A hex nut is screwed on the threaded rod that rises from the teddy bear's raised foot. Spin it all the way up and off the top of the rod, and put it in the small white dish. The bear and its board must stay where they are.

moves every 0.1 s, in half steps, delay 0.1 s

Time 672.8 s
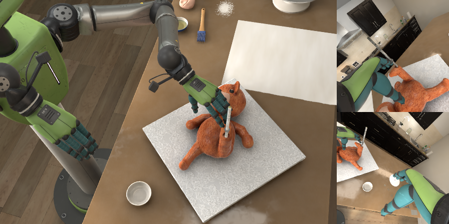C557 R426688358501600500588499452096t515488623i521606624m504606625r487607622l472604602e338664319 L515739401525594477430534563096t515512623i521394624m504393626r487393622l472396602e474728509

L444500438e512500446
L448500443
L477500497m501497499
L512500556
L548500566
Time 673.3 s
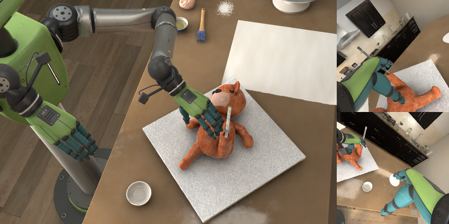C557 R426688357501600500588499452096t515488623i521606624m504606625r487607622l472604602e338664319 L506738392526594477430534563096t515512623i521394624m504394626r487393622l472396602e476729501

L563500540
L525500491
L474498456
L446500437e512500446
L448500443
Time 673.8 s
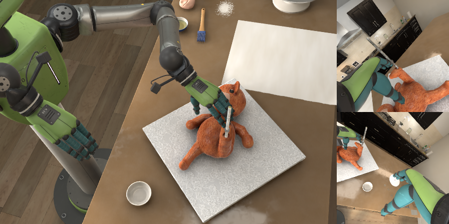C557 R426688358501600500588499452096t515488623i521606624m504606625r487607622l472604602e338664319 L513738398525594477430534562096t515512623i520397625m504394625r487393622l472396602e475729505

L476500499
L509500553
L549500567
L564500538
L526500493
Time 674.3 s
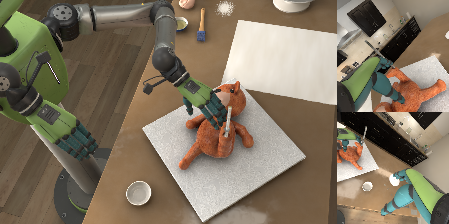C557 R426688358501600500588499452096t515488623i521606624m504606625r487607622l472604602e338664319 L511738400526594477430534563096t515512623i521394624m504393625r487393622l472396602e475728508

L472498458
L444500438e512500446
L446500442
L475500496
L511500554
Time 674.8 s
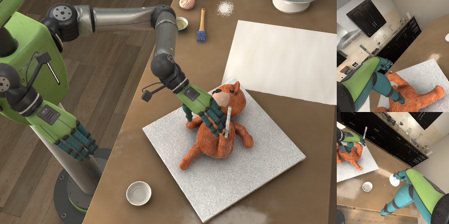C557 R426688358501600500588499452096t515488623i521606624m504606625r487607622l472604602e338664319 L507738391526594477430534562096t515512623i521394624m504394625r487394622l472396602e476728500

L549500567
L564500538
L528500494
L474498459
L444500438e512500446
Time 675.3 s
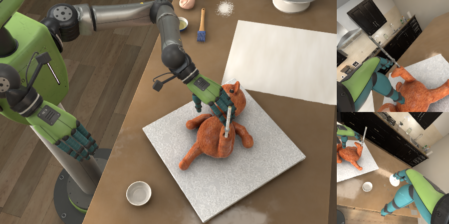C557 R426688358501600500588499452096t515488623i521606624m504606625r487607622l472604602e338664319 L516738400525594477430534563096t515512623i520395624m504393625r487393622l472396602e475728508

L448502441
L475500496
L512500556
L551500568
L564500538
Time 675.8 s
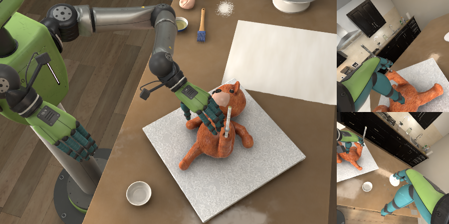C557 R426688358501600500588499452096t515488623i521606624m504606625r487607622l472604602e338664319 L508738397526594477430534562096t515512623i521394624m504393625r487393622l472396602e475728505

L525498491
L472498458
L444500438e512500446
L446502442
L476500499
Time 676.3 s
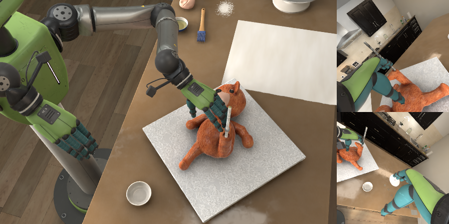C557 R426688358501600500588499452096t515488623i521606624m504606625r487607622l472604602e338664319 L510738394525594477430534562096t515512623i521395624m503396625r487394622l472396602e476728502

L511500554
L549500567
L569500542
L549498518
L515500507
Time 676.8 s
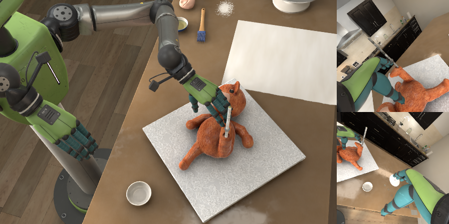C557 R426688358501600500588499452096t515488623i521606624m504606625r487607622l472604602e338664319 L515738401525594477430534563096t515512623i521394624m504393625r487393622l472396602e474728509

L502500501
hold
hold
hold
L475500473
L453502447e511500457
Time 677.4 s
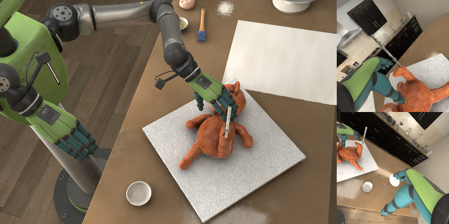C557 R426688358501600500588499452096t515488623i521606624m504606625r487607622l472604602e338664319 L517738402525594477430534563096t515512623i521394624m504393625r487393622l472396602e475728507

L443502437
L448500446m501499500
L477502500m501497500
L512500556
L551498568
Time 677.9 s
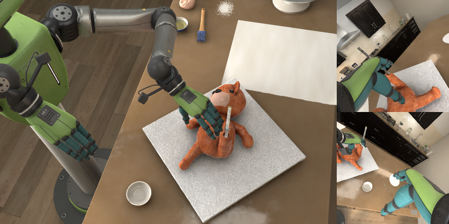C557 R426688357501600500588499452096t515488623i521606624m504606625r487607622l472604602e338664319 L506738392526594477430534563096t515512623i521394624m504393625r487393622l472396602e476729500

L566500539m500501500
L528500494
L475500457e510498462
L446500437e512498446
L448498446
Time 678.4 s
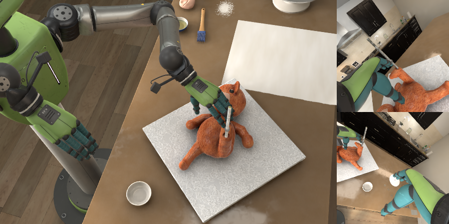C557 R426688358501600500588499452096t515488623i521606624m504606625r487607622l472604602e338664319 L513738397525594477430534563096t515512623i520396625m503394625r487393622l472396602e475728505

L474500497m502496500
L509500553m500499500
L550500565
L566500539
L525500491
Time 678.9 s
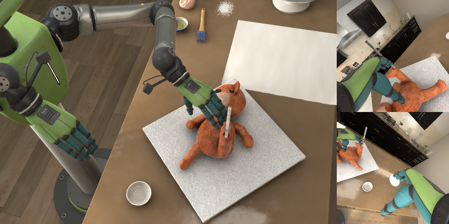C557 R426688358501600500588499452096t515488623i521606624m504606625r487607622l472604602e338664319 L511738400526594477430534563096t515512623i521394624m504394626r487393622l472396602e475728508

L472500458
L444500438e512500446
L448498443
L476500499m502497499
L511500554m501499500
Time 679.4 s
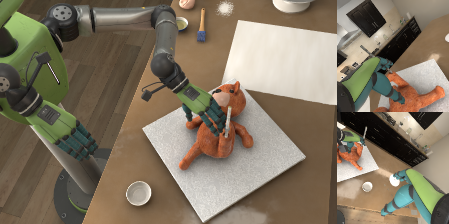C557 R426688358501600500588499452096t515488623i521606624m504606625r487607622l472604602e338664319 L507738391526594477430534562096t515512623i521394624m503394626r487394622l472396602e477728499

L549498567
L566500539
L528500494
L475500457
L444500438e512500446
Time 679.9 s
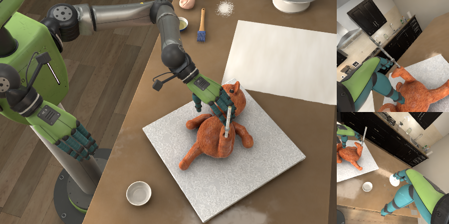C557 R426688358501600500588499452096t515488623i521606624m504606625r487607622l472604602e338664319 L516738400525594477430534563096t515512623i520395624m504393625r487393622l472396602e475728507

L448498443i501497499
L476500499
L511500554
L549500567
L564500538
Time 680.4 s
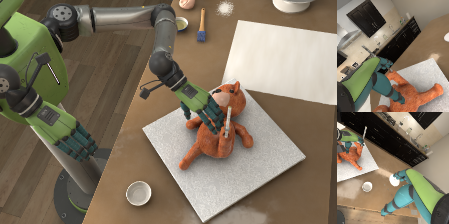C557 R426688358501600500588499452096t515488623i521606624m504606625r487607622l472604602e338664319 L508737397526594477430534562096t515512623i521394624m504394626r487393622l472396602e476728505

L525500491
L472498458
L444498438e512500446
L448500443e511498450
L477502497e500498500
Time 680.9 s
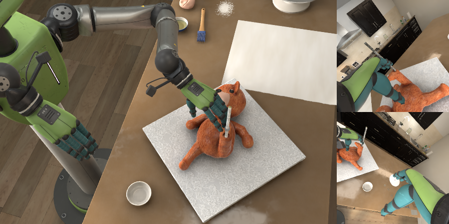C557 R426688358501600500588499452096t515488623i521606624m504606625r487607622l472604602e338664319 L508737393526594477430534562096t515512623i521394624m504395626r486395622l472396602e477728499

L511500554
L549498567
L564500538
L525500491
L474498459
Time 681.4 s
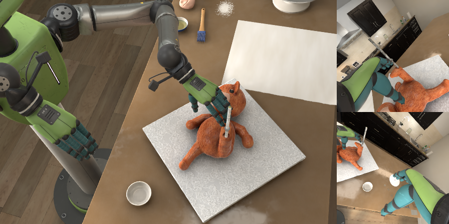C557 R426688358501600500588499452096t515488623i521606624m504606625r487607622l472604602e338664319 L515737401525594477430534563096t515512623i521394624m504394626r487393622l472396602e475728508

L444498438
L448500443e510500449
L477502497m501497499e502494501
L511500554
L548498566
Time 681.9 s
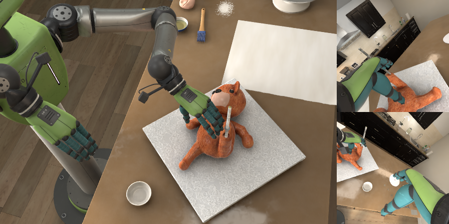C557 R426688357501600500588499452096t515488623i521606624m504606625r487607622l472604602e338664319 L507737392526594477430534563096t515512623i521394624m504394625r487394622l472396602e476728500

L564500538
L526500493
L472498458
L444498438
L448500443
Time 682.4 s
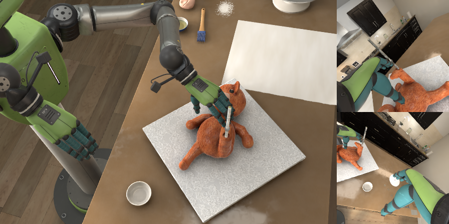C557 R426688358501600500588499452096t515488623i521606624m504606625r487607622l472604602e338664319 L513737398525594477430534562096t515512623i520397625m504394625r487393622l472396602e475728505

L476502499e500496503
L511500554
L549498564
L564500538
L528500494
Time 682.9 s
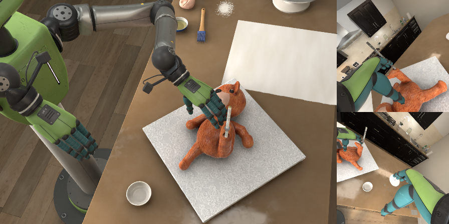C557 R426688358501600500588499452096t515488623i521606624m504606625r487607622l472604602e338664319 L511737400526594477430534563096t515512623i521394624m504394625r487393622l472396602e475728507

L472500458
L446498437i501499500
L448498443i501497499e510498449
L474500497
L509500553
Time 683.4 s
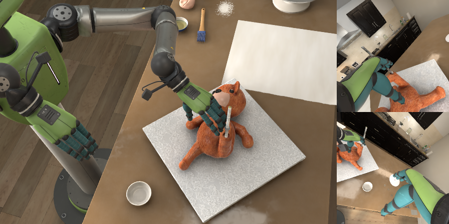C557 R426688358501600500588499452096t515488623i521606624m504606625r487607622l472604602e338664319 L507737391525594477430534562096t515512623i521394624m504394625r487395622l472396602e477728499

L549500567
L566502539
L526500493i500498499
L472498458
L444498438e512500446
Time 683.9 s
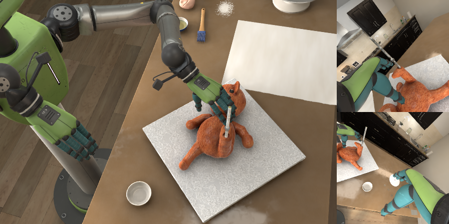C557 R426688358501600500588499452096t515488623i521606624m504606625r487607622l472604602e338664319 L516737400525594477430534563096t515512623i520397625m504394625r487393622l472396602e475728507

L447500445i501495498
L477502497
L511500554i500496499
L549498567
L566500539i500497499
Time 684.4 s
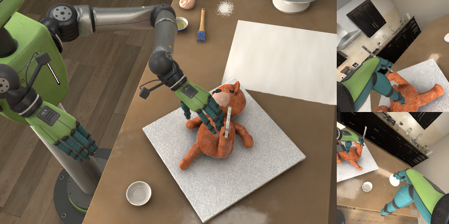C557 R426688358501600500588499452096t515488623i521606624m504606625r487607622l472604602e338664319 L508736396526594477430534563096t515512623i521397625m504394625r487393622l472396602e476728504

L526500493
L472500458
L444498438e512498446
L448498443i501497499
L475500496
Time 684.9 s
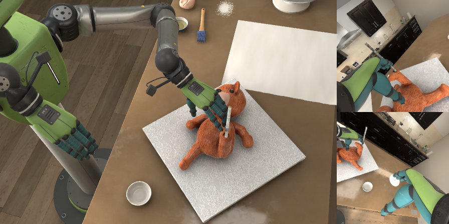C557 R426688358501600500588499452096t515488623i521606624m504606625r487607622l472604602e338664319 L510736394525594477430534562096t515512623i521395624m503396625r487393622l472396602e476728502

L509500553
L549500567
L569500542
L549500518
L518500509
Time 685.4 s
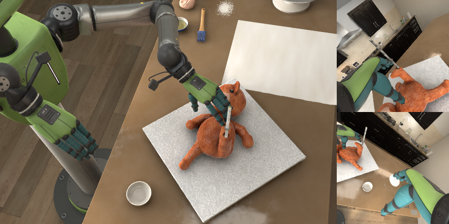C557 R426688358501600500588499452096t515488623i521606624m504606625r487607622l472604602e338664319 L515736401525594477430534563096t515512623i521394624m504394625r487393622l472396602e475728508

hold
hold
L477498471
L453496447e512498453
L442496434e512496443
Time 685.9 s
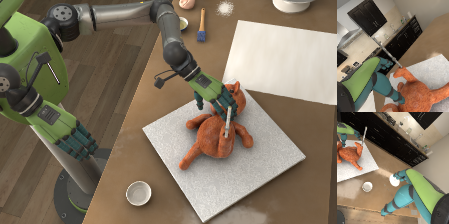C557 R426688358501600500588499452096t515488623i521606624m504606625r487607622l472604602e338664319 L516736401525594477430534563096t515512623i521394624m504394625r487393622l472396602e475728507

L449498445
L477500497
L512500556
L549500567
L565500541
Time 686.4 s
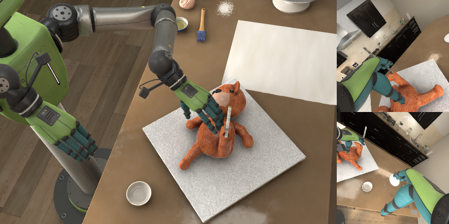C557 R426688358501600500588499452096t515488623i521606624m504606625r487607622l472604602e338664319 L508736396526594477430534563096t515512623i521394624m504394625r487393622l472396602e476728504

L528500494
L475500457
L446500437e512500446
L448502441
L476500499
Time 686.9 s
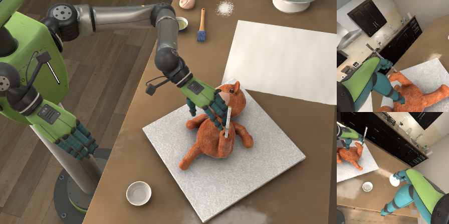C557 R426688358501600500588499452096t515488623i521606624m504606625r487607622l472604602e338664319 L510735394525594477430534562096t515512623i521395624m503396625r487394622l472396602e476728501

L511500554
L549498564
L566500539
L525500494
L474500459
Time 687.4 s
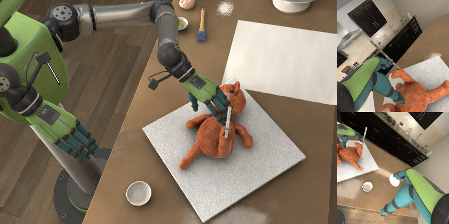C557 R426688358501600500588499452096t515488623i521606624m504606625r487607622l472604602e338664319 L515735401525594477430534563096t515512623i521395624m504394625r487393622l472396602e475727508

L446500437e512498446
L449500445i501496499
L475500496
L511500554
L549498567
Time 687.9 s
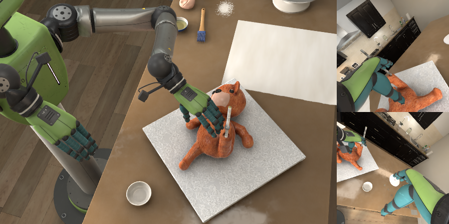C557 R426688357501600500588499452096t515488623i521606624m504606625r487607622l472604602e338664319 L506735392526594477430534563096t515512623i521394624m504394625r487394622l472396602e477727500

L563500537i500499500
L526502493
L474500459
L443498437e512500446
L446500439e510498449
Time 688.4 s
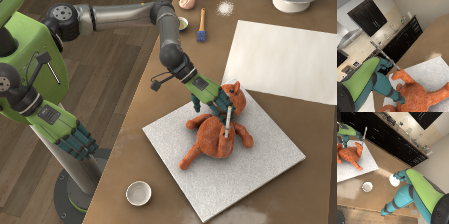C557 R426688358501600500588499452096t515488623i521606624m504606625r487607622l472604602e338664319 L513735398525594477430534562096t515512623i518398625m504394625r487393622l472396602e476728504

L475500496e500498500
L511500554e491496554
L548500566
L564500538
L526500493
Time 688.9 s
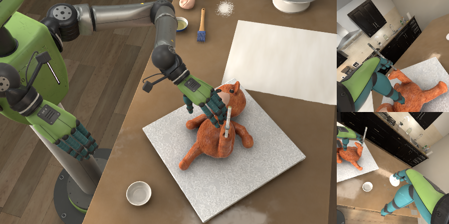C557 R426688358501600500588499452096t515488623i521606624m504606625r487607622l472604602e338664319 L511735400526594477430534563096t515512623i521394624m504394625r487393622l472396602e475727507

L474500459
L443500437
L444500438i504496499
L475500496i501499500
L511498554e491492557
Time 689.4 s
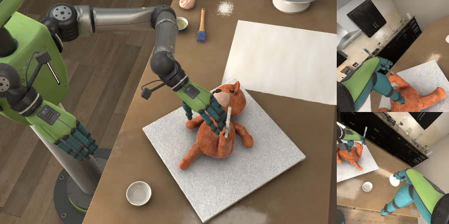C557 R426688358501600500588499452096t515488623i521606624m504606625r487607622l472604602e338664319 L507735391525594477430534562096t515512623i521394624m504394625r487395622l472396602e477728498

L549498564e489490563
L564500538
L525500494
L474500459
L446500437i501497499
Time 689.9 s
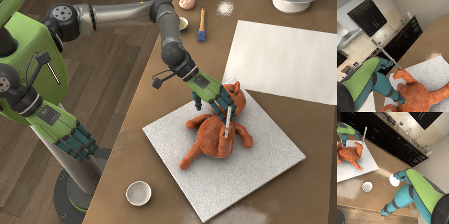C557 R426688358501600500588499452096t515488623i521606624m504606625r487607622l472604602e338664319 L515735400525594477430534563096t515512623i520397625m504394625r487393622l472396602e475727507

L446500442i501496498
L475500496
L511500554i500499500e489492555
L549500567
L566498539
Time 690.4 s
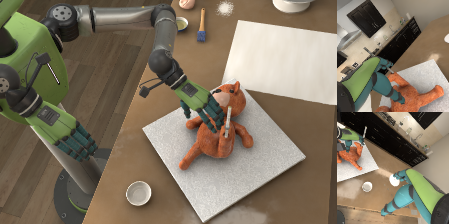C557 R426688358501600500588499452096t515488623i521606624m504606625r487607622l472604602e338664319 L508735396526594477430534563096t515512623i521397625m504394625r487393622l472396602e476727504

L526500493
L471500456
L443500437
L446500439i503496499
L475500496
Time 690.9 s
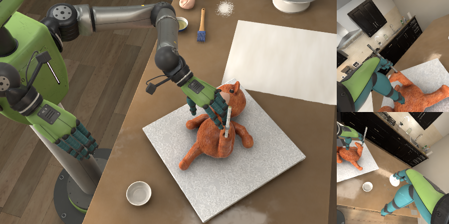C557 R426688358501600500588499452096t515488623i521606624m504606625r487607622l472604602e338664319 L510734394525594477430534562096t515512623i521395625m503397625r487393622l472396602e476727501

L511500554e491492557
L548500566
L563500537
L525500491
L474500459
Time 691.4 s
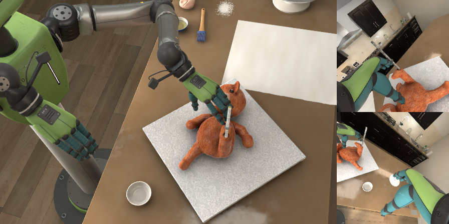C557 R426688358501600500588499452096t515488623i521606624m504606625r487607622l472604602e338664319 L515734401525594477430534563096t515512623i521395625m504394625r487393622l472396602e475727508

L443500437
L443502437i503495498
L474500495i501499500
L511500554e491492554
L549500567e489490563
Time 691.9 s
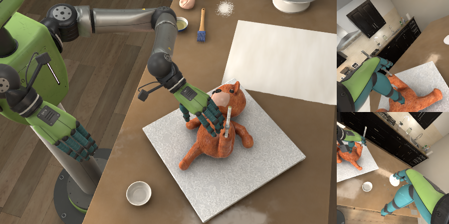C557 R425688357501600500588499452096t515488623i521606624m504606625r487607622l472604602e338664319 L506734392526594477430534563096t515512623i521396625m504394625r487394622l472396602e477728499

L563500537e492494532
L525500491e502498491
L475498457
L444500435
L444502438i503495499
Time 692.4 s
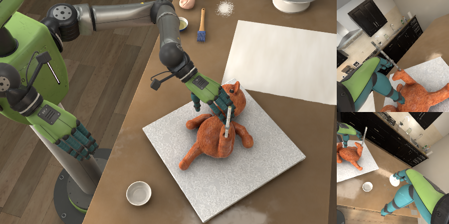C557 R426688358501600500588499452096t515488623i521606624m504606625r487607622l472604602e338664319 L513734398525594477429534562096t515512623i518398625m504394625r487393622l472396602e476726505

L477502497
L511500554
L548500566
L563500537i500499500
L528500494e502492497
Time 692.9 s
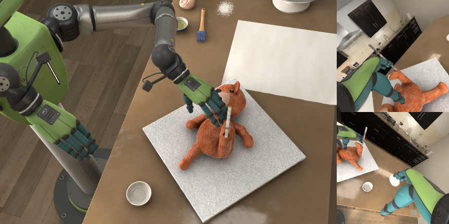C557 R426688358501600500588499452096t515488623i521606624m504606625r487607622l472604602e338664319 L511734400526594477430534563096t515512623i521395625m504394625r487393622l472396602e475727506

L472498458
L443500437
L446500442i503495499
L475500496i501498500
L511500554
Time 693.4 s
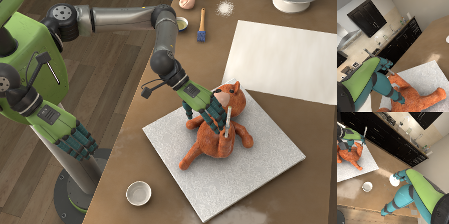C557 R426688358501600500588499452096t515488623i521606624m504606625r487607622l472604602e338664319 L507734391525594477430534562096t515512623i521394624m504394625r487395622l472396602e477727498

L548500566i499500500
L568500543i499500500
L549500518
hold
L502498501
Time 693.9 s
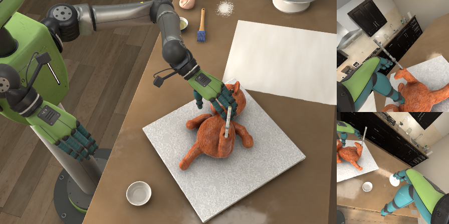C557 R426688358501600500588499452096t515488623i521606624m504606625r487607622l472604602e338664319 L517734402525594477430534563096t515512623i521394624m504394625r487393622l472396602e475727508

hold
L497500495
L475500473e506494479
L456498450
L444498438
